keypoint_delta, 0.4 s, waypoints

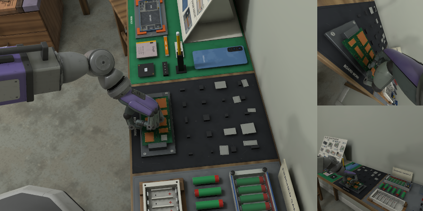R -126 884 563, -9 88 -46, 99 11 0, 0, tips 18 34 104, 19 60 102, 6 36 87, -8 31 78, -18 32 70. Base. Camera 908, -8 81 59, 99 10 0

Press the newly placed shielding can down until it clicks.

R501493502478496498513501498t500492500i497520508m500499500r500500499l501500500 B500500500
